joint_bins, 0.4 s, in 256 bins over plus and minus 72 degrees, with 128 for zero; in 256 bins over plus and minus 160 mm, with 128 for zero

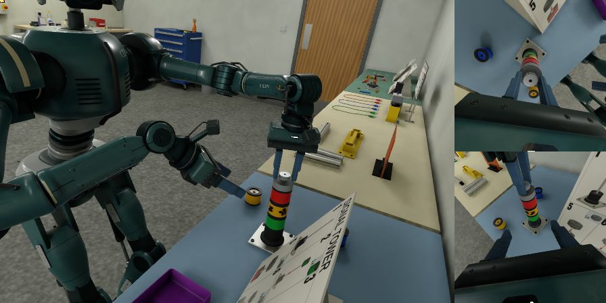R joints 57 38 -61 114 -131 55 23, 517 -20 197, 55 60 -57, 74 -68 0, 81. L joints 88 4 -71 41 -105 101 146, 612 78 205, -1 0 -100, -93 -36 1, 34. Torso joints 414. Base. Camera 753 -576 549, -38 83 -42, 89 46 10

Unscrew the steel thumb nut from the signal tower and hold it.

128 128 128 128 128 128 128 188 129 129 125 129 131 127 71 78 128 128 128 128
